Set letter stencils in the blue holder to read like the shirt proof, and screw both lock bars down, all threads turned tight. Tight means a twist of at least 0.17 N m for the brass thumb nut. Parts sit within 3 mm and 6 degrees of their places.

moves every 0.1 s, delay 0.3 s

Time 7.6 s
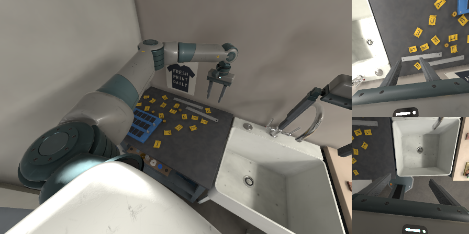C548 R597575292500600500577500436128e643513221 L558621390500600500416500554062e474548374 E539548

L495566502501496500500
L497561501501496500500
L498554500501496500500
L498546499
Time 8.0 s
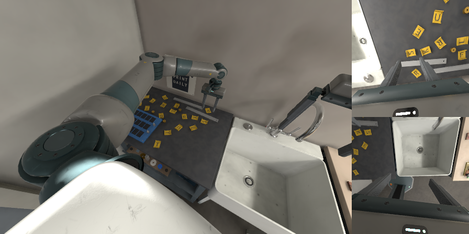C548 R597575292500600500577500436128e643513221 L555644392500600499413501550062e472560374 E539548

L499537499500497499500
L499524499
hold
L499503499501500500500
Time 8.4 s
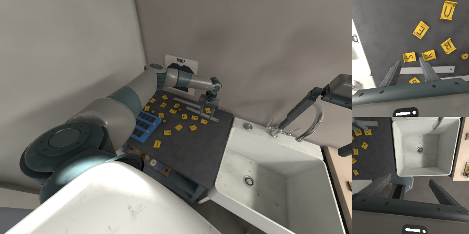C548 R597575292500600500577500436128e643513221 L554663392500600500411500546062e474571372 E539548

hold
hold
hold
hold
